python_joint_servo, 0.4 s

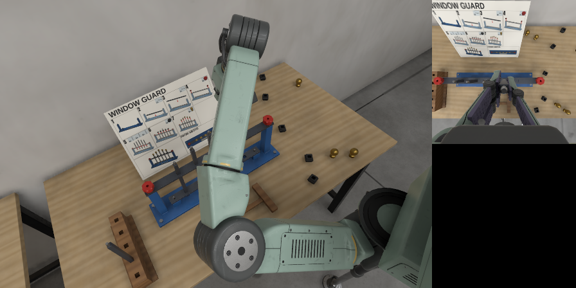R joints -53 115 54 103 72 97 139, 692 -79 392, 39 -15 -91, -34 -94 0, 11. Torso joints 596. Base. Camera 350 318 874, 43 -42 -80, -78 -62 -9
arm.servo_j([-0.920, 2.003, 0.946, 1.794, 1.262, 1.693, 2.422])
arm.gripper.move(0.011)
torso.move(0.596)
base.move(0.000, 0.000, 0.000)

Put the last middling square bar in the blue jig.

arm.servo_j([-0.927, 1.997, 0.955, 1.818, 1.271, 1.687, 2.406])
arm.gripper.move(0.000)
